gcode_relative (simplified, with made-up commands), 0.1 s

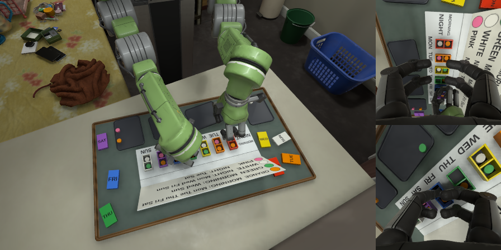R 560 -85 37, -27 -3 -96, 60 78 -19, 0, tips 0 0 147, 18 11 108, -18 11 109, -18 -11 109. L 548 80 125, -1 0 -100, 100 4 -1, 25, tips 18 21 130, 18 -20 131, -18 -20 131, -18 20 130. Base. Camera 810 -107 666, -48 12 -87, 23 97 0

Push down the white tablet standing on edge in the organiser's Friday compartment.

T1 G91 G1 X-1.4 Y-1.5 Z0.0
T2 G91 G1 X0.0 Y0.0 Z0.0 A0.0 B0.0 C0.0 S25.3
